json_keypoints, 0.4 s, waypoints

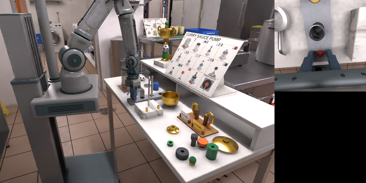R 370 48 40, 0 0 -100, 23 -97 0, 33. Base. Camera 211 -935 527, 17 90 -41, 98 -18 0
{"arm": {"points": [370.0, 47.7, 160.5, 363.5, 73.6, 40.5, 375.9, 21.7, 40.5]}, "base": [0.0, 0.0, 0.000]}

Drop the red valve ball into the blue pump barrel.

{"arm": {"points": [369.3, 47.8, 156.9, 363.5, 73.9, 37.0, 375.7, 22.0, 36.9]}}
